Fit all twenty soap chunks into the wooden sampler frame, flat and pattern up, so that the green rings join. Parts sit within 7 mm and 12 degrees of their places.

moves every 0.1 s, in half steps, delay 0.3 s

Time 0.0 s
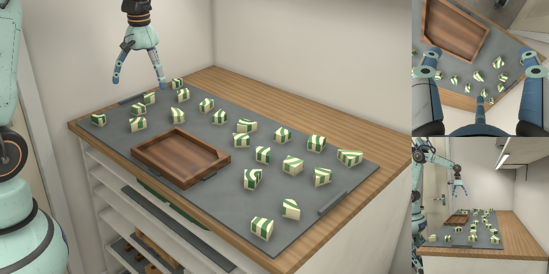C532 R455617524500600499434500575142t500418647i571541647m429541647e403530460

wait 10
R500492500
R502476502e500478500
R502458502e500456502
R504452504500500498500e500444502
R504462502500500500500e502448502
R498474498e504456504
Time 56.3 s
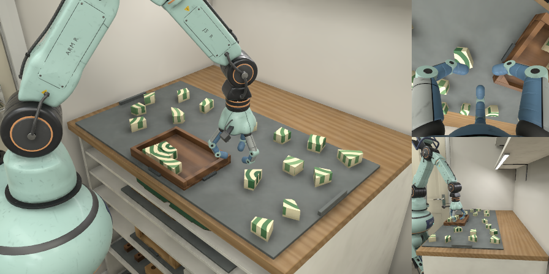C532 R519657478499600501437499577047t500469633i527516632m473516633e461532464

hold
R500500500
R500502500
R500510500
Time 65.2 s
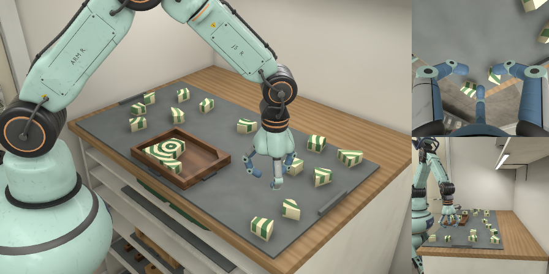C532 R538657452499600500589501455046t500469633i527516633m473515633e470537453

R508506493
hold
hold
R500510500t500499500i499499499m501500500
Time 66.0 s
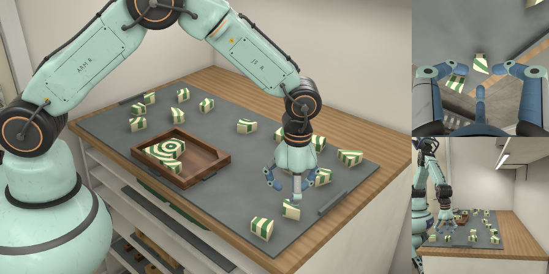C532 R546661444499600500584501446046t500469633i527515633m474515633e478545448

R500520500498500498500m499500500
R500510500
Ri501501500
hold
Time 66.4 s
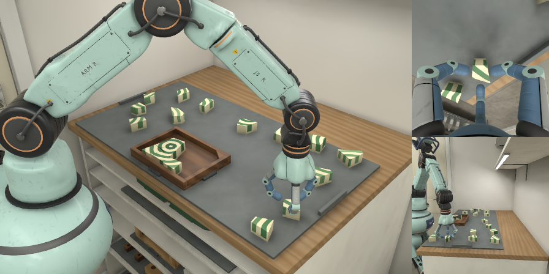C532 R546668444499600500584501446041t500471633i524514632m476514632e480548448

R500500500
Rt500507500i495497500m505497500
Rt500513500i490494500m510494500
R500502502i490494500m510494500
Rt500501499i497499499m502499499
Rt500503496i494496495m505498496
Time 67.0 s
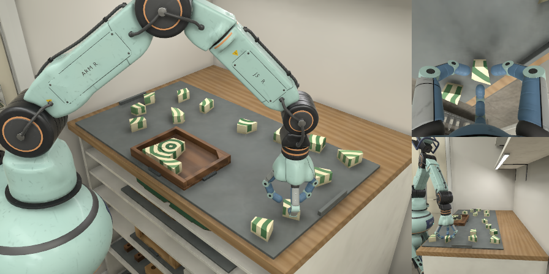C532 R546669444499600499584500446038t500474633i524514633m477513632e481549448

Rt500505494i490493492m508496493
Rt500505496i492494494m507497495
hold
R500498500
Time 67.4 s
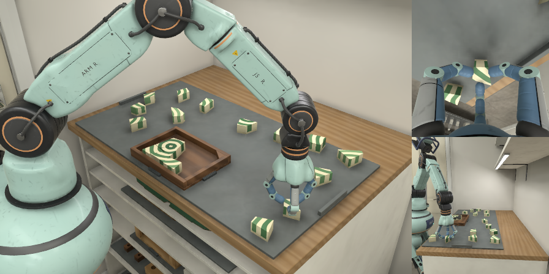C532 R546669444499600499584500446030t500478633i521512633m480510632e481549448

R500492500
R500482500i491495494
R500468500
R498454500i490494494m507497496
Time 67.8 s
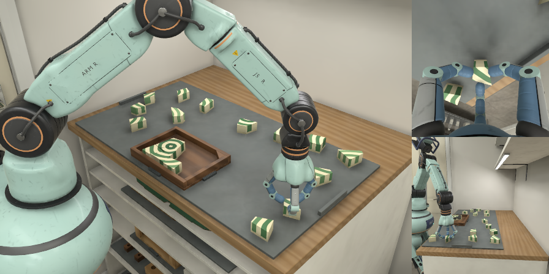C532 R546669444499600499584500446030t500478632i521512633m481511632e481549448

R485446509500494500500t500506497
R469452522500486502500m507496496
R443470543500476502500
R422490557500466500500
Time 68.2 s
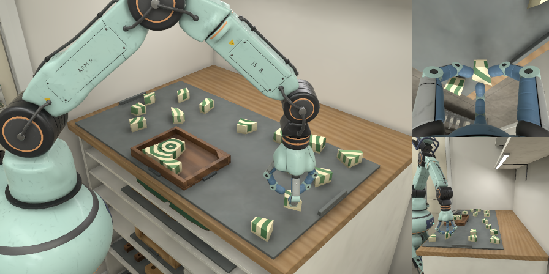C532 R545661445500600499585500447030t500478632i521512633m481511632e478545448

R410498569500458500500
R405500570500456502500
R401500572502456502500
R403500570502456502500
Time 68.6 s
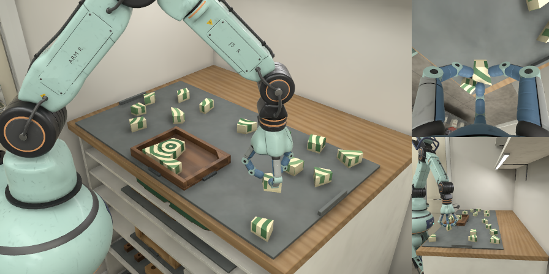C532 R532655455500600499594500466029t500478632i521512633m481510631e468536453

R403500572500456502500
R405500570500456502500
R405500570502456502500
R403500570502456502500
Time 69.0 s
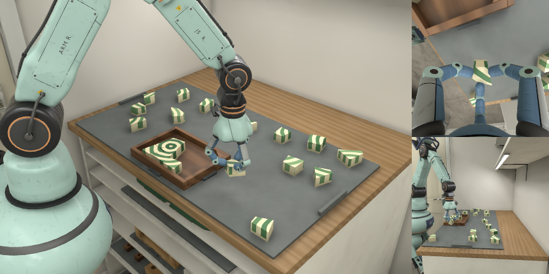C532 R513655468500600499600500495029t500478632i521512633m481510631e456528459

R406500568500458502500
R414500563500462502500i490494493m507497496
R435508550502470502500
R458516531502480502500
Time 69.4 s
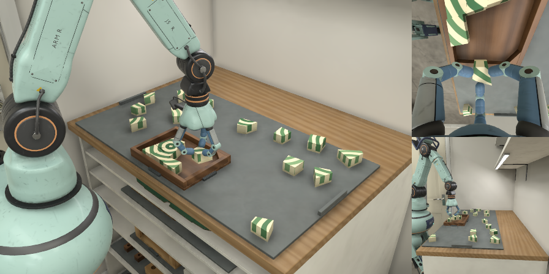C532 R490655485500600499595500532029t500478632i521512633m481510631e444523465

R483512515
hold
R500500500502500500500
hold
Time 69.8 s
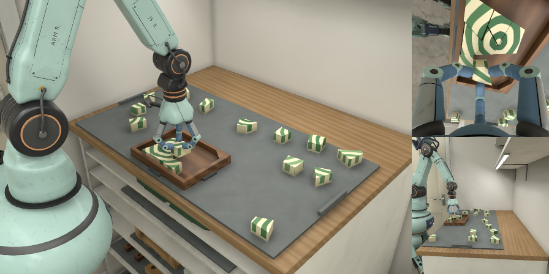C532 R477657495500600498586501550029t500478632i521512633m481510631e438521469

R500500500
hold
R500504500
R500510498502502502500
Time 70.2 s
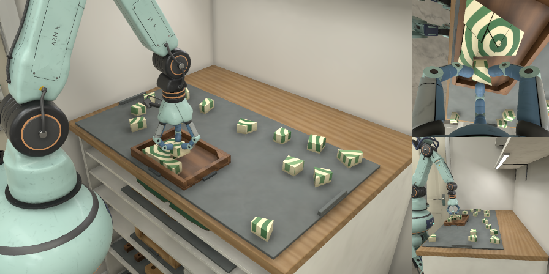C532 R477658495500600499586501550029t500478632i521512633m481510631e438521469

R500512498
R500510500
R498510500
R496510500
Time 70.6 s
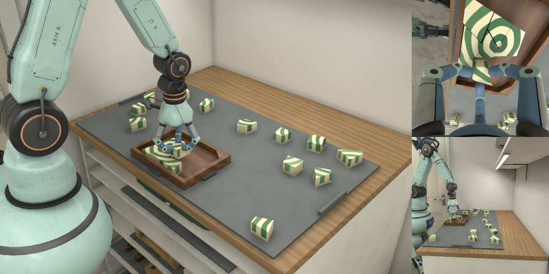C532 R477659495499600500587501550029t500478632i521512633m481510631e439522469

R498510500
R500510500i489493493m507498497
R500510500
R498510500
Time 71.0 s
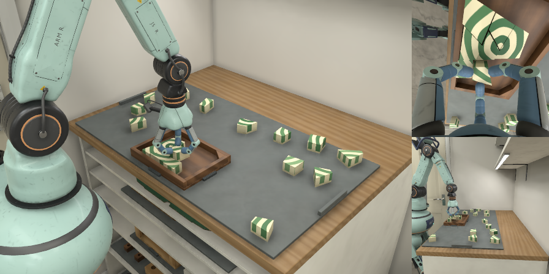C532 R476661495499600500587501550029t500478632i521512633m481510631e441523470

R498510500
R498510500
R498510500
R498508500
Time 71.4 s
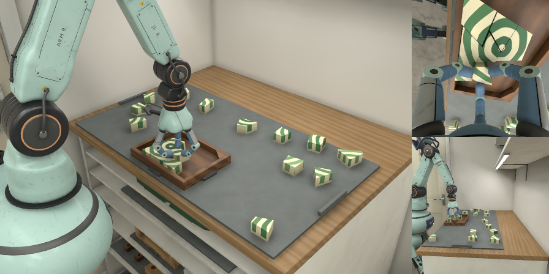C532 R476663495499600500587501550029t500478632i521512633m481510632e443524472

R498506500
hold
hold
hold
